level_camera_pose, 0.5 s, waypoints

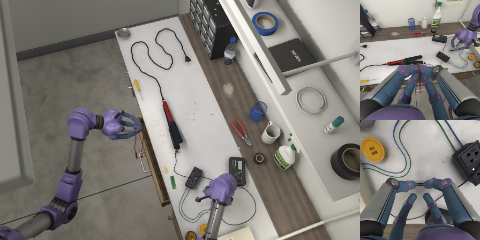R 222 1547 325, 0 100 0, 44 0 90, 33, tips 0 -26 179, 27 0 179, 0 26 179, -27 0 179. L -156 1282 588, 79 59 16, 55 -57 -61, 0, tips 0 8 179, 9 -2 180, -1 -11 181, -10 -1 180. Camera 2380, 2 90 44, 100 -3 0
R556887331500600500544500590033t500500500i500500500m500500500r500500500 L461821397579559516555443439000t500500500i500500500m500500500r500500500

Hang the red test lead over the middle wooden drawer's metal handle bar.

R555887331i499500499 L462821397579559516555443439000t500484490i477501485m501525484r524500484
